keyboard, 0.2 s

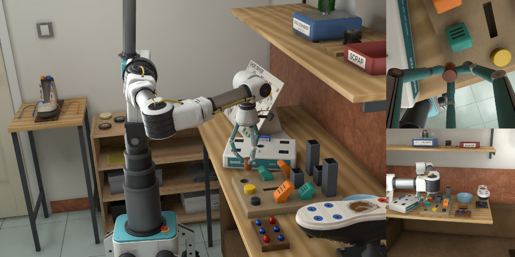R 156 793 1608, 0 100 0, -68 0 -74, 22, tips 0 -18 198, 13 8 199, -15 10 199. Base. Camera 888, -2 38 92, 100 5 0

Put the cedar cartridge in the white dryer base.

> d16 r14 w40 x15
